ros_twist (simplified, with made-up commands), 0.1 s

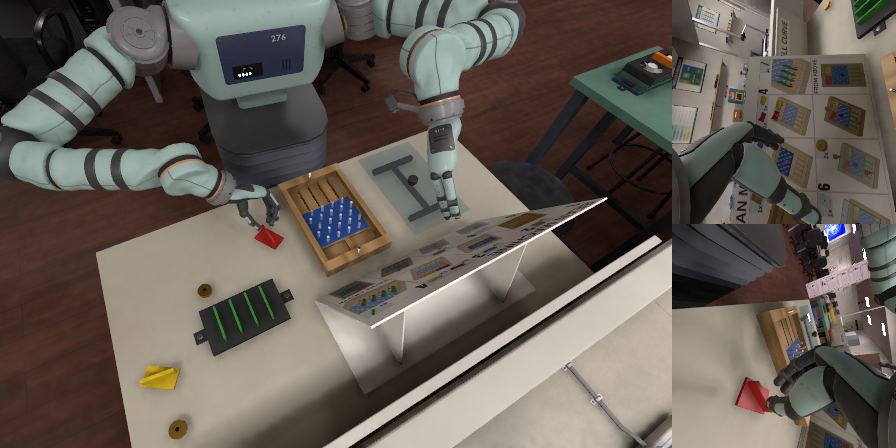R 446 -102 50, 39 11 -91, -26 97 0, 14, tips 13 26 105, 18 53 105, 4 53 105. L 601 195 224, 22 41 -88, -88 48 0, 81, tips 13 10 103, 18 -89 104, 3 -90 105. Base. Camera 868 -126 653, -51 23 -83, 35 93 4

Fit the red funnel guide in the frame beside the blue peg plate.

right_twist: {linear: {x: 0.000, y: 0.003, z: -0.026}, angular: {x: 0.00, y: 0.00, z: 0.00}}
right_gripper: {position: 0.014}
right_thumb: {thumb_x: 0.000, thumb_y: 0.000, thumb_z: 0.000}
right_index: {index_x: 0.000, index_y: 0.000, index_z: 0.000}
right_middle: {middle_x: 0.000, middle_y: 0.000, middle_z: 0.000}
left_twist: {linear: {x: 0.000, y: 0.000, z: 0.000}, angular: {x: 0.00, y: 0.00, z: 0.00}}
left_gripper: {position: 0.081}
left_thumb: {thumb_x: 0.000, thumb_y: 0.000, thumb_z: 0.000}
left_index: {index_x: 0.000, index_y: 0.000, index_z: 0.000}
left_middle: {middle_x: 0.000, middle_y: 0.000, middle_z: 0.000}
cmd_vel: {linear: {x: 0.000, y: 0.000}, angular: {z: 0.00}}
